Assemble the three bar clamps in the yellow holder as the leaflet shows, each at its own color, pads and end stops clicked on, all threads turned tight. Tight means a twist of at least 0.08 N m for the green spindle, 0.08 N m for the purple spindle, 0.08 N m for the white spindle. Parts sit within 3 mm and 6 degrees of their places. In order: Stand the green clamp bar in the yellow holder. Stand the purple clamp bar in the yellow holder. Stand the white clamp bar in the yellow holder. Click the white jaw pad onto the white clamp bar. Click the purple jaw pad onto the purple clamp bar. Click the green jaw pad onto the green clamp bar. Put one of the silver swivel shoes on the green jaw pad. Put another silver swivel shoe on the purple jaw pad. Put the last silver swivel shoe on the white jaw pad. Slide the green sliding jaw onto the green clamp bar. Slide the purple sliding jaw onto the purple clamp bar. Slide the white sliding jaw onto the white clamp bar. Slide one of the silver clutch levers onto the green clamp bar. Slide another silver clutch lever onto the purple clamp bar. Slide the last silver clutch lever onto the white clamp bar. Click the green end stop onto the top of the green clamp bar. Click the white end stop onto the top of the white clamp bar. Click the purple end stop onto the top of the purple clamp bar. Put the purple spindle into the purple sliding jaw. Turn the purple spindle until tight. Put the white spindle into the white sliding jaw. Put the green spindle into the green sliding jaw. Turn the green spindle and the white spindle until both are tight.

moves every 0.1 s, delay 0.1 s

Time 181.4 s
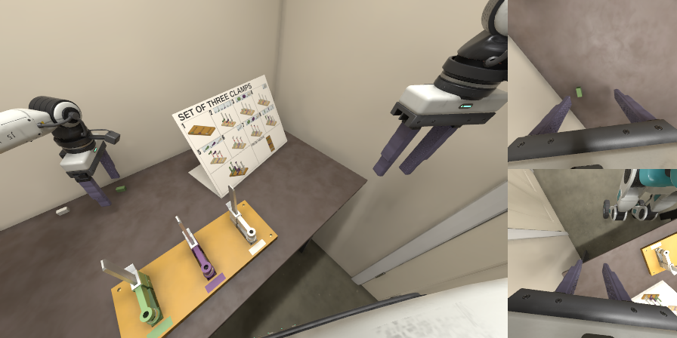C546 R574571317500600500400500491050e629531273 L383616336489599496530500405105e386539264

L499506504500500500482
L498513508
L499519507
L500520504
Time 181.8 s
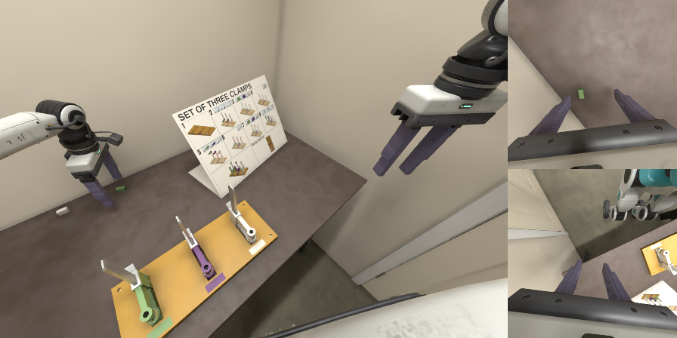C546 R574571317500600500400500491050e629531273 L382619338489599496530500405095e388541266

L500518501
L499514500
L500508500
hold
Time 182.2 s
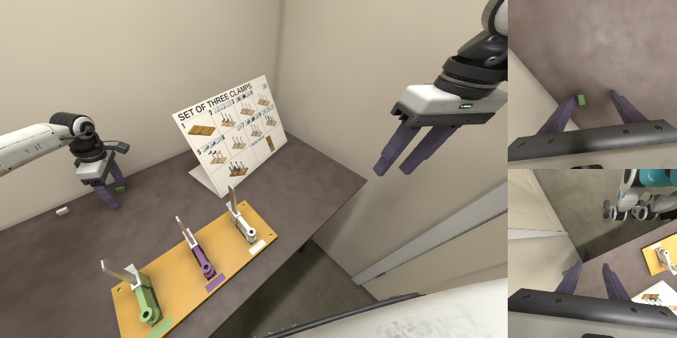C546 R574571317500600500400500491050e629531273 L382627338489599496530500405087e390545267

L500500500
L500500500500500500460
L500500500500500500460
L500500500500500500460
hold
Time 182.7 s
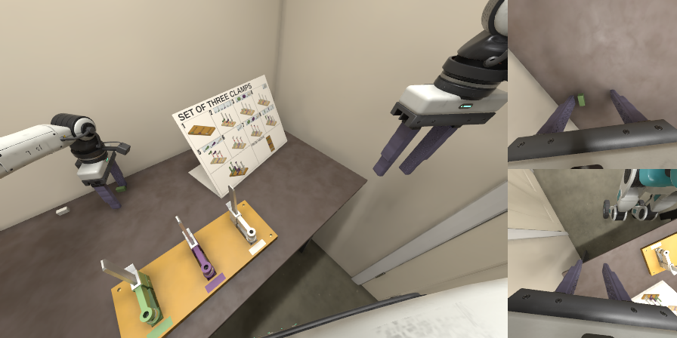C546 R574571317500600500400500491050e629531273 L382627338489599496530500405087e390545267

L500500500500500500460
L500500500500500500460
L500500500500500500461
hold
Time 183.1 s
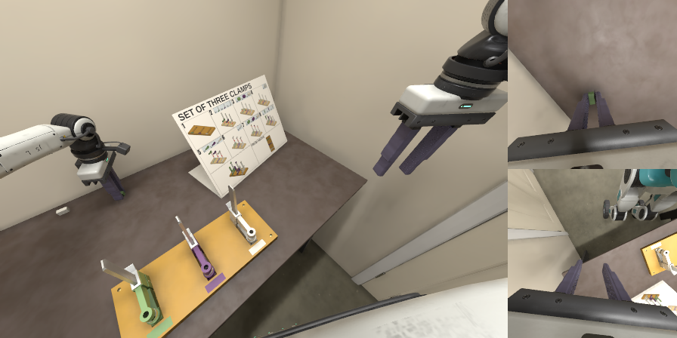C546 R574571317500600500400499491050e629531273 L382627338489599496530500405012e390545267

hold
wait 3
L501493499500501500500
L504486496500502500500
L509480488500506500500
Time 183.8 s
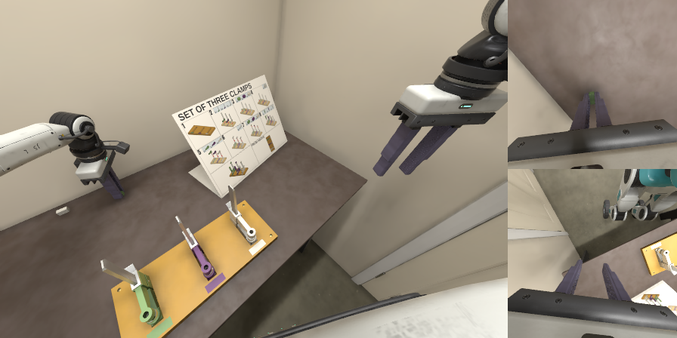C546 R574571317500600500400500491050e629531273 L383625338488599496529500404012e389544267

L516478480500511500500
L522474472500515500500
L527471467499517500500
L530470464498519499500
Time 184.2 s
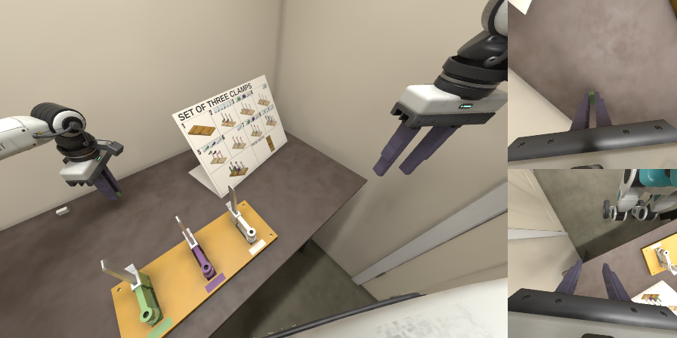C546 R574571317499600500400499491050e629531273 L389616330487599499514501401012e381539258

L530471463498519499500e486483477
L528474465499518499500e489485480
L525477469499517499500e492490484
L520484476498513500500e495495490
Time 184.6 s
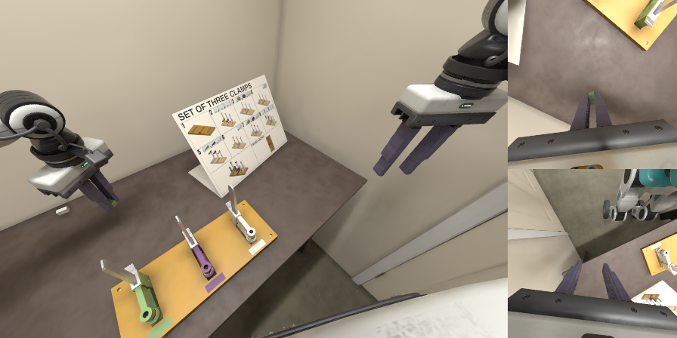C546 R574571317499600500400499491050e629531273 L403602313488599503483501401012e374532247

L514492483498509500500
L508497492
hold
hold
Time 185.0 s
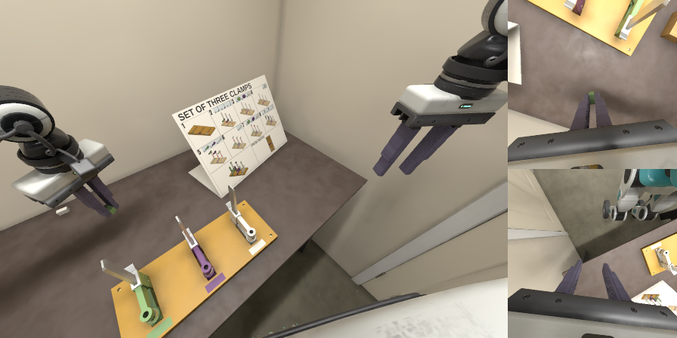C546 R574571317499600500400499491050e629531273 L409598307488599503472500404012e373531244

L500501500
B499500500
B494500500
B489500500
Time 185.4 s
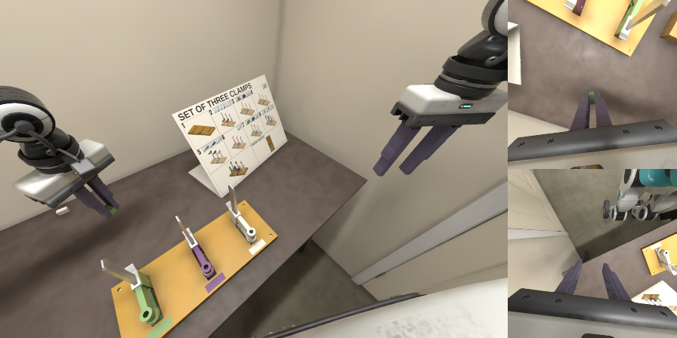C546 R574571317500600500400500491050e629531273 L409599307488599503472499404012e373531244

B488500500
hold
hold
hold
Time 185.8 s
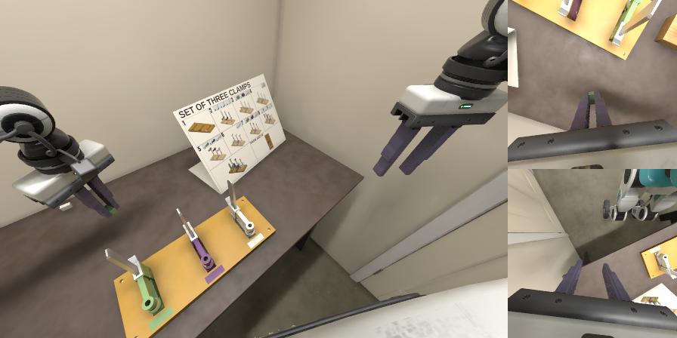C546 R574571317499600500400499491050e629531274 L409598307488599503472500404012e373531244

L503492496500502500500 B500500500
L508481490500505500500
L515472483500509500500
L520467476500513500500
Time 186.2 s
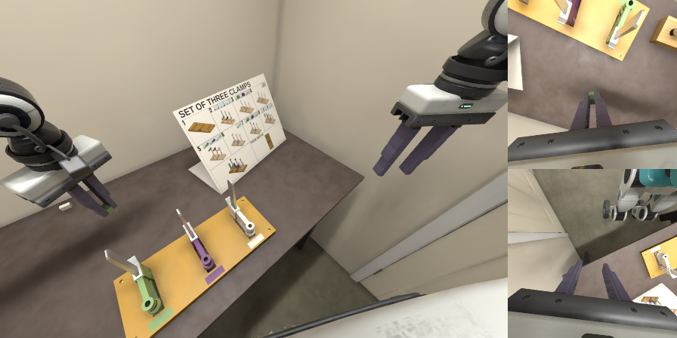C546 R574571317499600500400499491050e629531273 L411593304488599504467500406012e372529243

L525465470500517500500
L528466466499519500500
L531472463498520500500
L532479462498521499500e502486497
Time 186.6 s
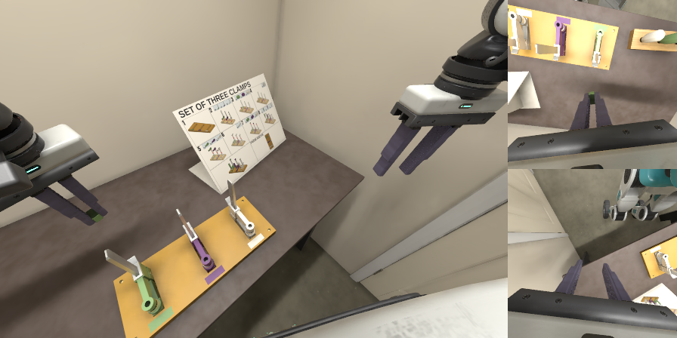C546 R574571317499600500400499491050e629531273 L423578291489599508443501418012e372524240

L528489466499518499500
L523498473499515499500
L514506484499509499500
L507510493499504499500
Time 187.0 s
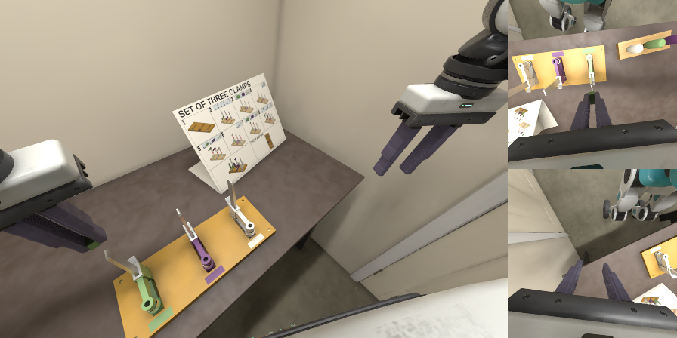C546 R574571317499600500400499491050e629531273 L434574277492599510424500435012e373520239

L503507497
hold
L500501500
hold
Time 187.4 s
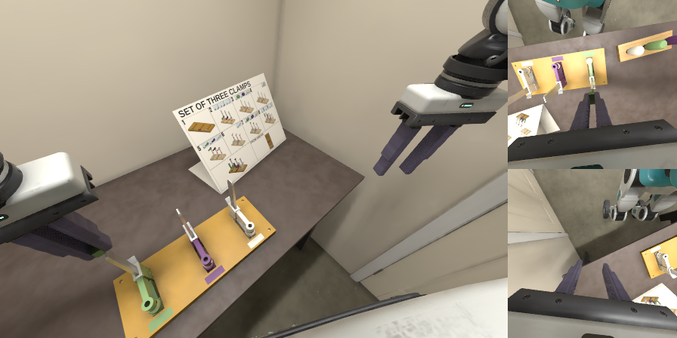C546 R574571317500600500400500491050e629531273 L435576276493599509423500436012e372521239

hold
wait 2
L500505499500500501500
L500509498
L500509499
